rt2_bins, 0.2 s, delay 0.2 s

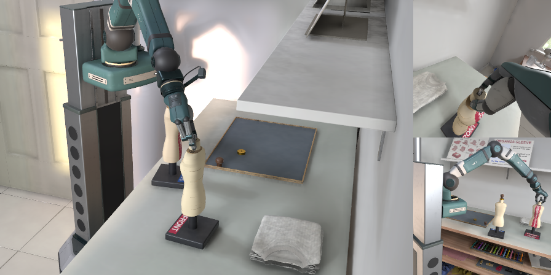R 727 -295 293, 31 21 -93, 61 -79 2, 14, tips 15 26 124, 15 66 126, 7 44 67. Base. Camera 1542 -1178 861, -60 68 -42, 74 67 3

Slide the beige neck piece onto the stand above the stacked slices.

0 128 128 128 128 128 128 212 128 123 128 128 133 128 128 128 128 128 128 128
